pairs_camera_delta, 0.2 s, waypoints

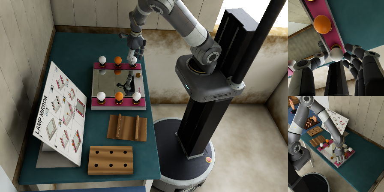R -65 -231 1551, -11 67 73, 36 -66 66, 48, tips 0 -37 176, 30 34 178, 0 35 178, -30 34 178. Base. Camera 1923, 11 -67 -73

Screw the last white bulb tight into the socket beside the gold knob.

position x=+2 y=+0 z=-1 rotation rx=+3.0 ry=-18.5 rz=-20.1 grip=+1 thumb thumb_x=+0 thumb_y=-1 thumb_z=+0 index index_x=+0 index_y=+0 index_z=+0 middle middle_x=+0 middle_y=+0 middle_z=+0 ring ring_x=+0 ring_y=+0 ring_z=+0 | base forward=+0 left=+0 turn_left=+0.0
